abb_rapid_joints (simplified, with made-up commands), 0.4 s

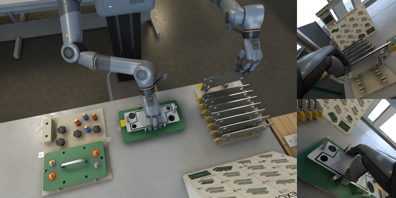R joints 37 19 -56 92 7 -76 68, 596 19 38, 3 4 -100, 100 -2 3, 86, tips 16 -4 124, 28 99 124, 6 97 125, -17 100 121. L joints -8 62 11 120 56 -64 24, 530 419 181, 10 -11 -99, -99 -3 -10, 0, tips 17 -39 123, 24 -53 125, 6 -53 124, -14 -43 56. Torso joints 626. Base. Camera 942 -108 803, -50 14 -86, 24 97 2
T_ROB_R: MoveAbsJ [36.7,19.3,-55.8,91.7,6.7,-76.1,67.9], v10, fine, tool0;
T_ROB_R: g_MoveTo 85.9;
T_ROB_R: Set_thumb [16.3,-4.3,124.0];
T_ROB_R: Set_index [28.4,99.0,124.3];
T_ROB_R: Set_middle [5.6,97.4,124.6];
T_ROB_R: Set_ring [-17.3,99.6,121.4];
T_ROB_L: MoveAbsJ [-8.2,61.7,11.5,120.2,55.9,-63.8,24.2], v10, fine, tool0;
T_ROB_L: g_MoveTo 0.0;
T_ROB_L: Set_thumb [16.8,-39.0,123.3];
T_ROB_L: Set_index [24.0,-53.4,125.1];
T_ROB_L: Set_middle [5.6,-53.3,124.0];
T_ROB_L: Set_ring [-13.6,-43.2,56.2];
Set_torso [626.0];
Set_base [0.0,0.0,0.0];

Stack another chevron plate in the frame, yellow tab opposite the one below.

T_ROB_R: MoveAbsJ [36.8,19.2,-55.7,91.7,6.9,-76.4,67.9], v10, fine, tool0;
T_ROB_R: g_MoveTo 87.8;
T_ROB_R: Set_thumb [16.3,-5.5,124.0];
T_ROB_R: Set_index [28.4,100.4,124.3];
T_ROB_R: Set_middle [5.6,98.5,124.6];
T_ROB_R: Set_ring [-17.3,101.1,121.4];
T_ROB_L: MoveAbsJ [-7.3,57.1,14.8,124.2,52.5,-64.3,37.3], v150, fine, tool0;
T_ROB_L: Set_thumb [20.9,-66.7,110.6];
T_ROB_L: Set_index [22.6,-37.1,117.8];
T_ROB_L: Set_middle [5.6,-40.7,117.4];
T_ROB_L: Set_ring [-13.5,-42.9,56.5];
